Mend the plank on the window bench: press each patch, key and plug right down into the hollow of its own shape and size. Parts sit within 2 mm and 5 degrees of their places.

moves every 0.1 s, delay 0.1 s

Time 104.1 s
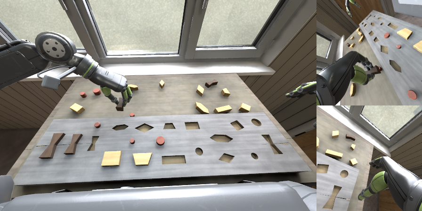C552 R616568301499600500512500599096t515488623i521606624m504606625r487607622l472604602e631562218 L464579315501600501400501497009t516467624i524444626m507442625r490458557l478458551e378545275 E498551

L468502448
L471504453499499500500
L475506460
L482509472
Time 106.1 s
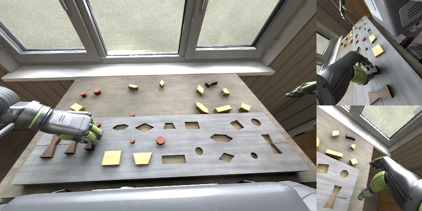C552 R616568301500600500512500599096t515488623i521606624m504606625r487607622l472604602e631562218 L445589284506600501401506491009t516467624i524444626m506442625r490457556l478458551e367552232 E498551

hold
L499509501
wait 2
L499504501
L499500501
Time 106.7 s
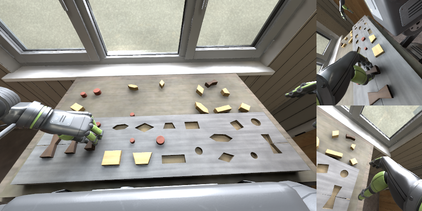C552 R616568301499600500512500599096t515488623i521606624m504606625r487607622l472604602e631562219 L445589284506600501401506491009t516467624i524445626m506443624r490457556l478458551e367552232 E498551

L499497501
L499495501
L499495501
hold
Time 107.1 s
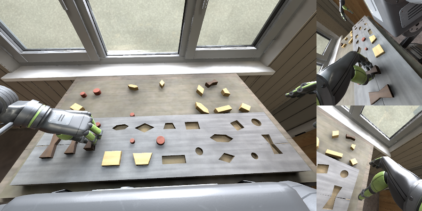C552 R616568301500600500512500599096t515488623i521606624m504606625r487607622l472604602e632562218 L445588283506600500401506491009t516467624i524444626m506443625r490457556l478458551e367552232 E498551

L500498501t502475491i497514495
hold
hold
hold
